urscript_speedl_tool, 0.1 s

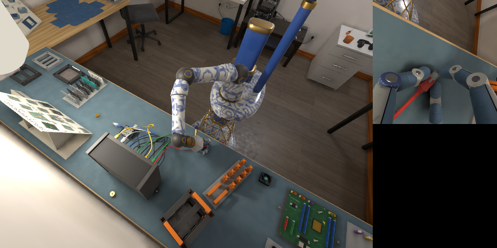R 184 934 427, 68 70 22, 61 -37 -70, 19, tips 0 -16 146, 15 8 147, -16 10 148. Base. Camera 953, 6 85 52, 100 -7 0

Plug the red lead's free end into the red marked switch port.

speedl(in_tool([-0.006, -0.004, 0.005, 0.00, 0.00, 0.00]), a=5)
rq_move(219)
set_thumb([0.000, 0.011, 0.000])
set_index([-0.017, -0.011, -0.001])
set_middle([0.026, -0.022, -0.007])
set_base([0.000, 0.000, 0.00])
